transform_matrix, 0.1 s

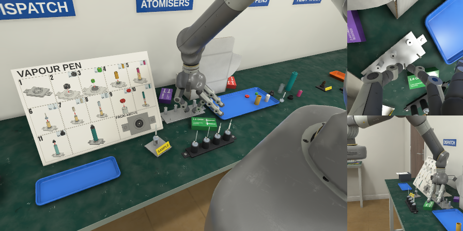R 563 -303 842, -6 -8 -100, -83 -55 9, 9, tips 0 -17 176, 30 125 157, 0 15 178, -30 125 157. Camera 111 259 1354, 55 -56 -61, -68 -73 6
matrix: 0.553 -0.831 -0.059 0.563 -0.832 -0.549 -0.080 -0.303 0.034 0.093 -0.995 0.842; gripper: 0.009; thumb: 0.000 -0.017 0.176; index: 0.030 0.125 0.157; middle: 0.000 0.015 0.178; ring: -0.030 0.125 0.157

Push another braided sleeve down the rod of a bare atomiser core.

matrix: 0.554 -0.831 -0.058 0.563 -0.832 -0.549 -0.080 -0.303 0.035 0.093 -0.995 0.843; gripper: 0.001; thumb: 0.000 -0.013 0.176; middle: 0.000 0.010 0.178
